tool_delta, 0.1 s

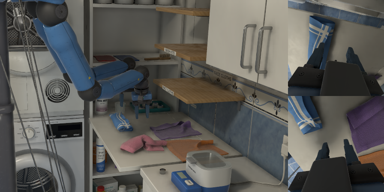R 10 578 1855, 5 98 18, 99 -7 14, 41. L -70 589 2094, 0 100 0, 94 0 34, 60. Base. Camera 677, 1 25 97, 100 -3 0

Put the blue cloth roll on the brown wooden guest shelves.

R474505491499498515500 L489494500500500500503 B500500500
